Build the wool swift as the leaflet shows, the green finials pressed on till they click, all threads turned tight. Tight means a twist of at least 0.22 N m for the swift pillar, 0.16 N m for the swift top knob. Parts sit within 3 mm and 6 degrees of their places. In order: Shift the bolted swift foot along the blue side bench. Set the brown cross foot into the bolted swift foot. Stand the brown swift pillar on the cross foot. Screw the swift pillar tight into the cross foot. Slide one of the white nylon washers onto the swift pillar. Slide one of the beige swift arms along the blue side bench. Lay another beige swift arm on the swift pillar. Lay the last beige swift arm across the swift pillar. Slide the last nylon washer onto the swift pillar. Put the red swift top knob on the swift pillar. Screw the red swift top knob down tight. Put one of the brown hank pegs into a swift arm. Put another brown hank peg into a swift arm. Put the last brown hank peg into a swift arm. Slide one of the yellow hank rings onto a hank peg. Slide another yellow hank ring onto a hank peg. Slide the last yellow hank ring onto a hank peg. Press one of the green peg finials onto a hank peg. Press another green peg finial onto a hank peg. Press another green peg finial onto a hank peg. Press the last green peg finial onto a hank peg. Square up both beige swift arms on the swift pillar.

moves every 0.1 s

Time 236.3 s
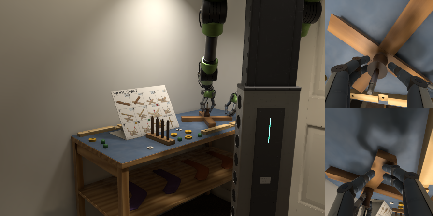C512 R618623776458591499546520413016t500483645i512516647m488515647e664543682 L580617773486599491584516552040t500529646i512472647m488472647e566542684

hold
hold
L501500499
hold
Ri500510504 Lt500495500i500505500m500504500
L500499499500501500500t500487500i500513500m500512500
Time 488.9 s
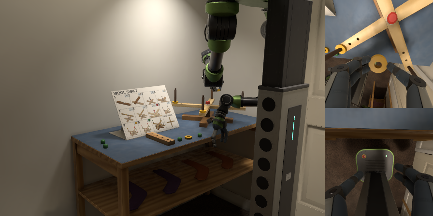C512 R581639660506600504569493572069t500456646i512543647m488543646e675572662 L592575748507599488576502565034t500526645i512474647m488474647e569547661

L570476509503498502500
L570478507504498502500
L571480506505498502500
L572484504505498502500
L571490503505497502500
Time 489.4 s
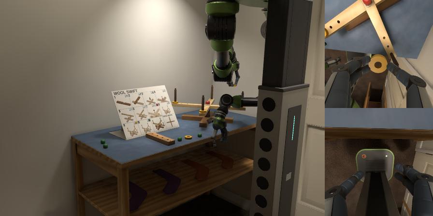C512 R581639660506600504569493572069t500456646i512543647m488543646e675572662 L622567752504600494574501567034t500526645i512474647m488474647e583540665

L568497503506497503500
L557507502506497503500
L544513501505498503500
L526513499
L513508498
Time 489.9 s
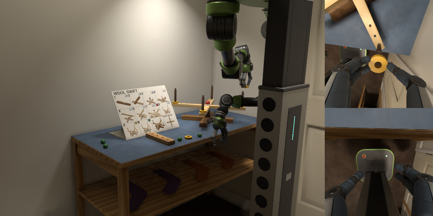C512 R581639660506600504569493572069t500456646i512543647m488543646e675572662 L641569753500600499572500569034t500526645i512474647m488474647e595536664

hold
hold
hold
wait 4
R499500498
L499498498
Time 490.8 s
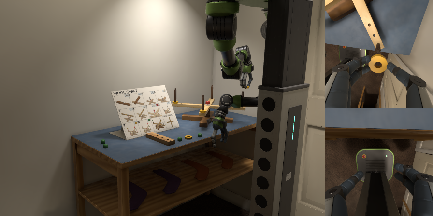C512 R581639660506600504569493572069t500456646i512543647m488543646e675572662 L642570753500600500572500569034t500526645i512474647m488474647e595536664

hold
R499500499
hold
hold
L496503502
L492507505
